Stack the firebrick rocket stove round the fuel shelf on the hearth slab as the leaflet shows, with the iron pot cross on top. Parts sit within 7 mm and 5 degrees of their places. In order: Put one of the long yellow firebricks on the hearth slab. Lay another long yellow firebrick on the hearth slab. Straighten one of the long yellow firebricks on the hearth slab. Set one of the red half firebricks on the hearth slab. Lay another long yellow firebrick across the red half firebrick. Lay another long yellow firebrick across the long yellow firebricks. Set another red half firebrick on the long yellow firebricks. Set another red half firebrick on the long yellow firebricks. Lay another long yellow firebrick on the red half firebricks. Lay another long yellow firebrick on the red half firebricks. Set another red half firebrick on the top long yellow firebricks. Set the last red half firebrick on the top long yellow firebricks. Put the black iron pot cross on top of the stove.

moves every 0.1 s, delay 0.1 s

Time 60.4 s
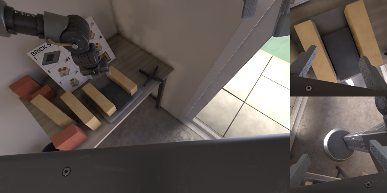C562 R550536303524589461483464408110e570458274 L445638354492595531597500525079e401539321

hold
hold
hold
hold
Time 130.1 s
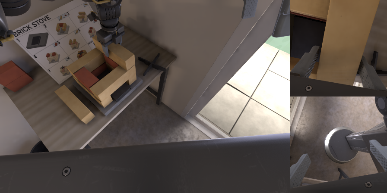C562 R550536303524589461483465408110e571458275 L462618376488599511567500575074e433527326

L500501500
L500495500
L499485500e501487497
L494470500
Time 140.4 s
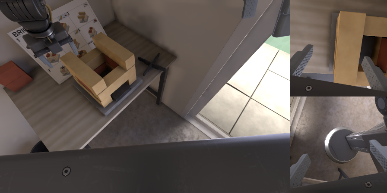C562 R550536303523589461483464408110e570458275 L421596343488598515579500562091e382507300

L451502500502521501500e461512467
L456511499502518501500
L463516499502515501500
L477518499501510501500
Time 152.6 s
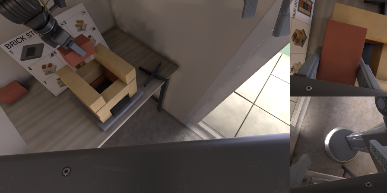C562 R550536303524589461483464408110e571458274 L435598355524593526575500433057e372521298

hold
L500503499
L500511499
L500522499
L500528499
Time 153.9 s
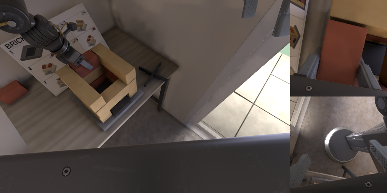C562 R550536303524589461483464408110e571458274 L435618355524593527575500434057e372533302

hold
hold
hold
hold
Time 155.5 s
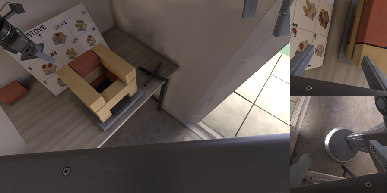C562 R550536303524589461483464408110e571458274 L400600350524593527575500434088e356526279

L440500492e487505475
L440500491e489503477
L441500491
L442500491
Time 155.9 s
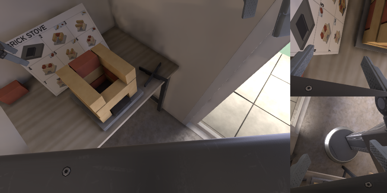C562 R550536303524589461483465408110e571458275 L373600346524593527575500434088e349530266

L441501492
L442501492
L441506492
L443512492
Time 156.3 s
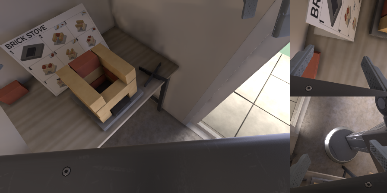C562 R550536303524589461483465408110e571458275 L350601342524593527575500434088e348531264

L448524493
L455534494
L466546496
L476552497500499501500
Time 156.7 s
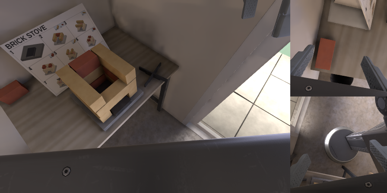C562 R550536303524589461483465408110e571458275 L333611340524593527575500434088e349534268

L487552498
L494545499
L499533500
L501521501
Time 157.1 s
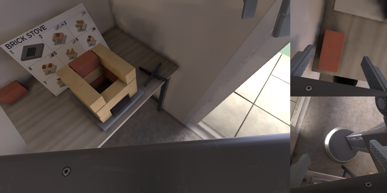C562 R550536303524589461483465408110e571458275 L328630339523593527575500434088e350544272

L501510501
hold
hold
hold
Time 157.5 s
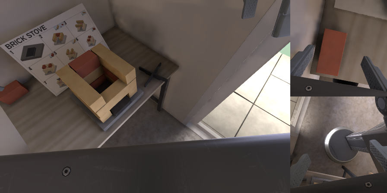C562 R550536303524589461483464408110e571458275 L328634339523593527576500435088e350547273

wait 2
L500500501
hold
L500500501
hold
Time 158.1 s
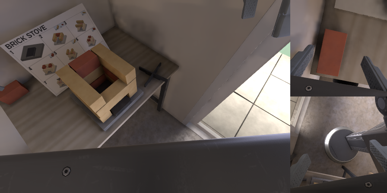C562 R550536303524589461483464408110e571458275 L328634340523593527576500435088e350547273

hold
hold
L500506500500500500505
L500513499
L501525499
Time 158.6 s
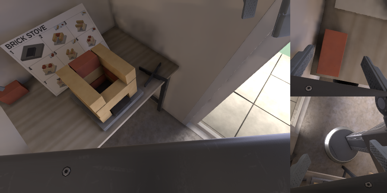C562 R550536303524589461483465408110e571458275 L327637340523593527576500435093e350549274

L501534500
L500537500
L500535500
L500528500
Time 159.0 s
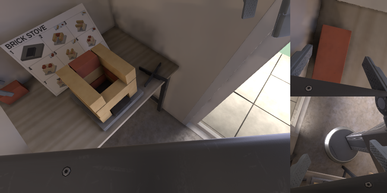C562 R550536303524589461483465408110e571458275 L328648339523593527576500434093e352555276

L500523500
L500515501
L500510500500500500460
L500505500500500500460
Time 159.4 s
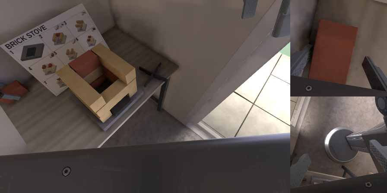C562 R550536303524589461483465408110e571458275 L328657339523593527576500435093e354562278

L500502500500500500460
hold
L501500500500500500460
L502500499500500500460
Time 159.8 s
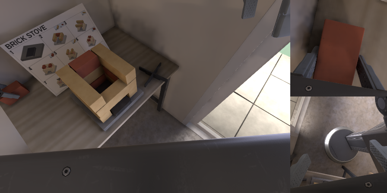C562 R550536303524589461483464408110e571458274 L328658340523593527576500435057e355563279

L501500499500500500490
L501500499500500500490
L501500499500500500490
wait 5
L501494499
L501486499
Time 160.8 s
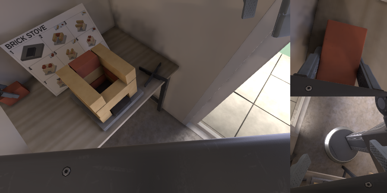C562 R550536303524589461483464408110e571458275 L327658340523593527576500435057e354563279

L501471500
L501456500
L500441499
L501435499
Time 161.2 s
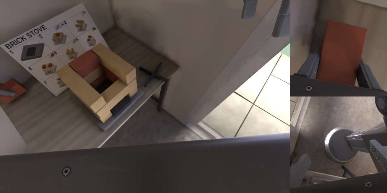C562 R550536303524589461483464408110e571458274 L328647339523594527576500435057e351552274

L501434500
L501435500
L501435500
L503435500
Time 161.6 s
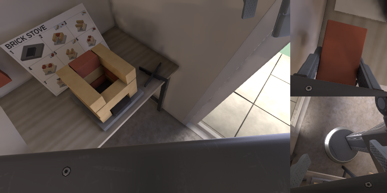C562 R550536303524589461483464408110e571458274 L328622339523593527576500435057e350539271

L506435500
L510435500
L517437499
L526443498
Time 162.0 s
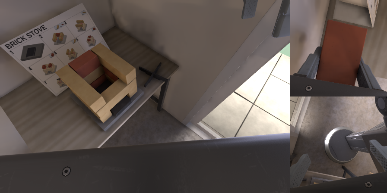C562 R550536303524589461483464408110e571458274 L330598339523593527576500435057e351528269

L538455497e497481479
L548469495e494488474
L556483494e492498475
L561491494500501499500e493504480
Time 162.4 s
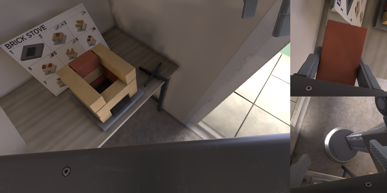C562 R550536303524589461483464408110e571458274 L345584338523594527576500435057e349523260

L562495494e495505487
L563496494e497503492
L562496494e499500498
L563496494e502496504
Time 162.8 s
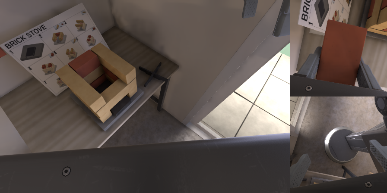C562 R550536303524589461483464408110e571458274 L369583335523594527575500434057e347524256

L563496493e504493508
L563496494e507490513
L562496494e509487517
L563496494e513484522
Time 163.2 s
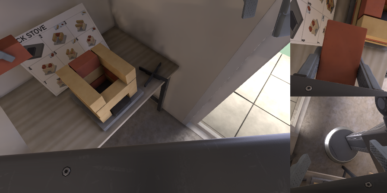C562 R550536303524589461483464408110e571458274 L393583333523594527575500434057e350521261

L563496493e516482526
L562496493e520481530
L562496494e524483535
L563497494e529482538
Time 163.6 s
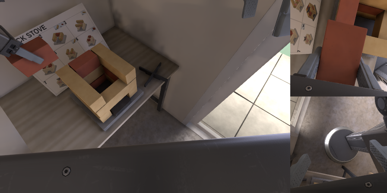C562 R550536303524589461483464408110e571458274 L417583331523594527575500434057e357514273

L563497494e534480539
L563497493e540478540
L563497493e546479540
L562499493500501500500e549480539
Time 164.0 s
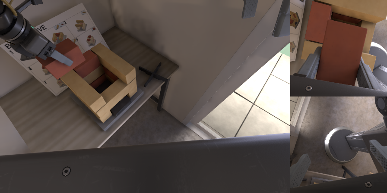C562 R550536303524589461483464408110e571458274 L442583329523594527575500434057e372506289

L559507494e551487538
L551516495e549495536
L536526496e538507531
L522530497e525515525
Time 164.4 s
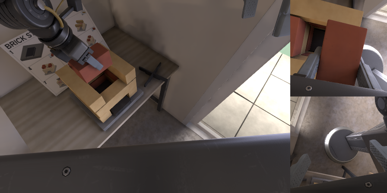C562 R550536303524589461483464408110e570458274 L461587327523594526575500434057e387503301

L509526498e512517517
L501517498e505513509
L499506499e500506503
Le499501500
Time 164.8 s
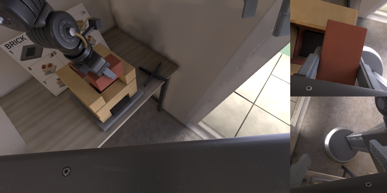C562 R550536303524589461483464408110e571458274 L467597326523594526575500434057e395509309

hold
hold
hold
L499504499
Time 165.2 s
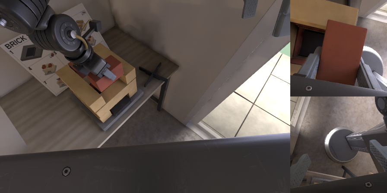C562 R550536303524589461483464408110e571458274 L467598326523594526575500434057e394510309

L499511499
L500522499
L500528500e504523511
L500530499e503524511
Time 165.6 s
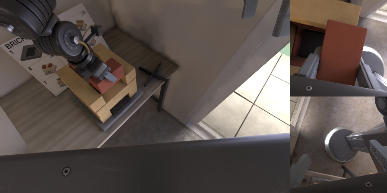C562 R550536303524589461483464408110e571458274 L467605327523594527575500434057e395517313

L500526499e502523509
L500521498e503520507
L500516498e501514504
L500509499e501508502
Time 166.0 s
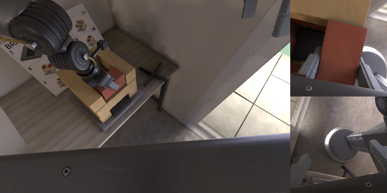C562 R550536303524589461483464408110e571458274 L467615326523594526575500434057e396524316

L500507500500500500517e499504501
L500503500
L500501499
hold
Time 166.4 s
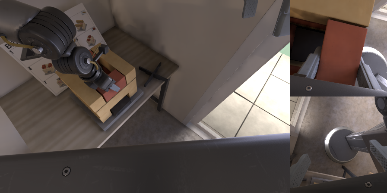C562 R550536303524589461483464408110e570458274 L467618327523594527575500434062e397526317

L500499499
L500493500
L501484501
L505471505
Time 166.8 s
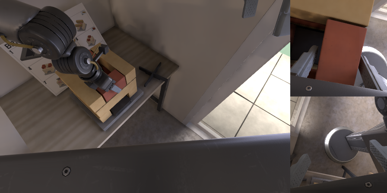C562 R550536303524589461483464408110e570458274 L467617327523594526575500434074e397524316

L511461510499498501462
L522459520498497502500
L531464528496496503500e536469502
L538475535496495504500e546479508
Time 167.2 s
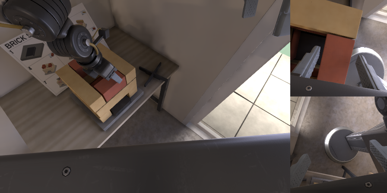C562 R550535303524589461483465408110e571458274 L473602332521594525577500436052e404512315

L542485539495494504500e552489511
L543496540495494503500e556500513
L542504540496495503500
L540515539496495503500
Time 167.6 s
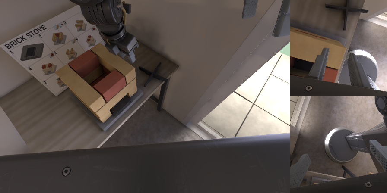C562 R550536303524589461483464408110e571458274 L489597348515597520581500442036e426510320

L538526536496495503500
L533539530497495503500
L526548524498497502500
L518555518499498501500
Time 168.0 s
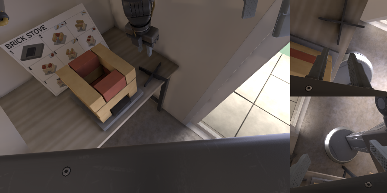C562 R550536303524589461483465408110e570458274 L504609361509598515585500447036e447522324

L511558513499498501500
L506555507
L503548503
L501535501
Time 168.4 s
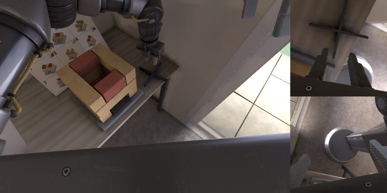C562 R550536303524589461483465408110e571458274 L508628365508599513586500449036e455535325

L500523500
L499511500
hold
hold
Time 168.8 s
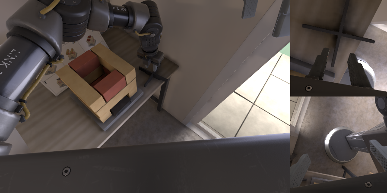C562 R550536303524589461483464408110e571458274 L509638366508599513586500449036e457543325

hold
L500506501
L501514502
L502526503
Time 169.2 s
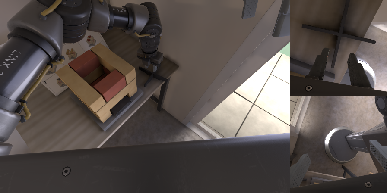C562 R550536303524589461483464408110e571458275 L509641366508599513586500449036e457545326

L502535505
L503539505
L502537505
L503530504e510529493
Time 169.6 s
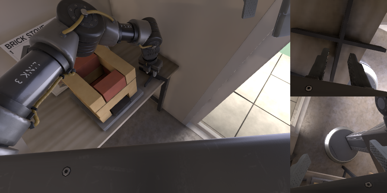C562 R550536303524589461483464408110e571458274 L510655368508599513586500449036e462557324

L502523503e508527494
L501516502
L500510501500500500464
L500506501
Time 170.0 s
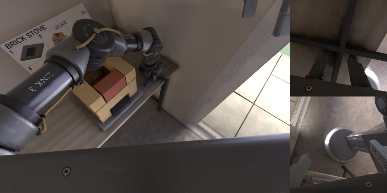C562 R550536303523589461483464408110e571458274 L510663369508599513586500449036e465565322

hold
hold
L500500500
hold
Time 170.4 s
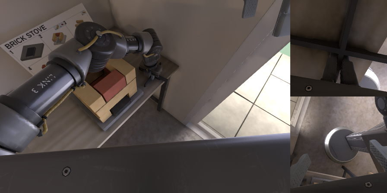C562 R550536303524589461483464408110e570458274 L510663369508599513586500449008e466565321

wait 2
L500499500
L500494500
L500487500
L500473500
L500460500
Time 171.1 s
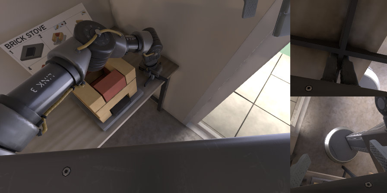C562 R550536303523589461483464408110e570458274 L510662369508599513586500449008e465564321

L500446500
L500440500
L499437500
L498439498
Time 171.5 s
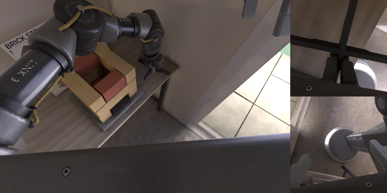C562 R550536303524589461483464408110e570458274 L510641369508599513586500449008e459546325

L495439497
L491439495501501500500
L486439493
L480442489500502499500
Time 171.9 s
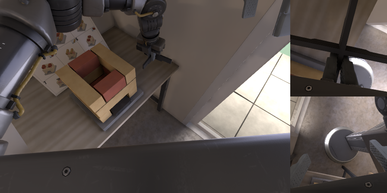C562 R550536303523589461483464408110e570458274 L508620368508599513586500449008e454534325

L473448486500503499500
L465456482500503500500e457463493
L457468478500504500500e450468491
L450480474500504500500e443478491
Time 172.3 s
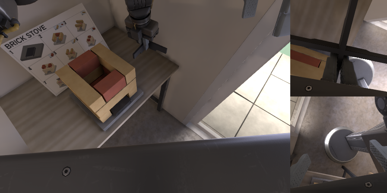C562 R550536303523589461483464408110e570458274 L496599362508599513584500445008e436516322

L447490472500504500500e439487490
L446495472500504500500e440492488
L447498472499505500500e442495485
L447498473500505500500e443498482
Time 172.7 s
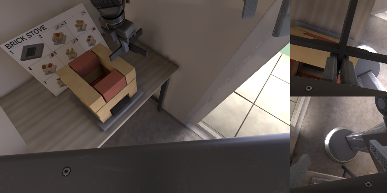C562 R550536303524589461483464408110e571458274 L478596352509599513581501441008e418513319

L448499473500505500500e444500479
L449501473500504499500e447503477
L454504475500504500500e453505478
L463506480500503500500e463505481
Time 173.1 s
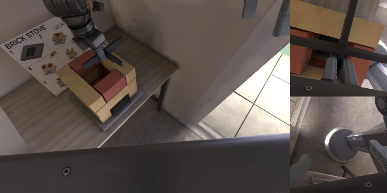C562 R550536303523589461483464408110e571458274 L458596342510599512577500436008e396513311

L477508487e477506488
L489508494e488505494
L497505498e497504499
Le498501499
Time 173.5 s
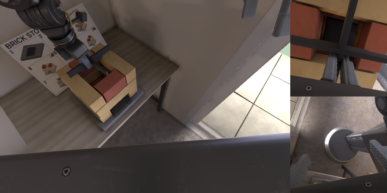C562 R550536303524589461483464408110e571458274 L447600336510599512575500434008e385516306

hold
hold
hold
hold
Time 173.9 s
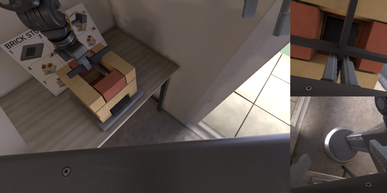C562 R550536303524589461483464408110e570458274 L447601336510599512575500434008e385516306

L501502500
L501508500
L500514499
L500517499501501499500
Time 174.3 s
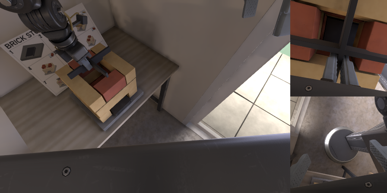C562 R550536303524589461483464408110e570458274 L447602336510599512575500434008e385517307

L500515499
L500512500
L500507500
L501506499500500500524
